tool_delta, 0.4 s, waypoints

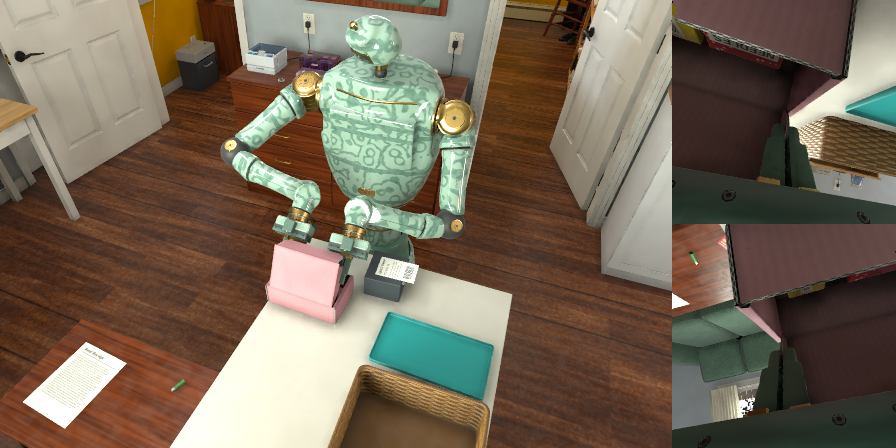R -166 979 965, -35 57 -75, 90 -2 -44, 2. L 2 976 883, -28 57 -77, 95 3 -32, 2. Base. Camera 1088, -1 66 75, 100 1 0

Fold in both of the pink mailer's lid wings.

R519493506495477489498 L516504503506478511498 B500500500
